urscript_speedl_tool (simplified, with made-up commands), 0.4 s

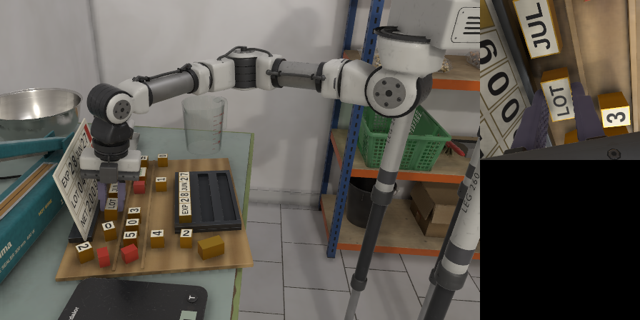R -254 483 687, -10 99 -3, 99 10 14, 24. Base. Camera 521, 2 47 88, 100 -3 0

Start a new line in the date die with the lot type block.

speedl(in_tool([-0.002, -0.001, -0.025, -0.01, 0.00, 0.00]), a=5)
rq_move(223)
set_base([0.000, 0.000, 0.000])
